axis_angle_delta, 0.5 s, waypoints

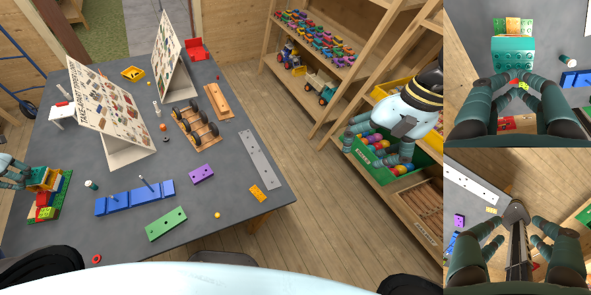R 362 -291 1127, -7 4 -100, -54 -84 0, 46, tips 19 -31 131, 19 31 131, -19 31 131, -19 -31 131. L 308 638 931, -7 -6 -100, 26 -97 4, 0, tips 18 3 130, 19 -6 130, -19 -5 131, -19 5 131. Base. Head 4 56. Camera 121 3 1463, 56 4 -83, 7 -100 0

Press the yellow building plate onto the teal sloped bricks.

right position: 0.1 0.1 0.1; rotation: -0.73 0.65 -0.21 0.1; gripper: 4.6; thumb: 0.0 0.0 0.0; index: 0.0 0.0 0.0; middle: 0.0 0.0 0.0; ring: 0.0 0.0 -0.1
left position: 0.0 -0.1 3.3; rotation: -0.42 0.91 -0.03 1.0; gripper: 4.2; thumb: 0.0 2.5 0.1; index: 0.0 -2.6 0.2; middle: 0.0 -2.7 0.0; ring: 0.0 2.7 0.0
base: 0.0 0.0 0.0
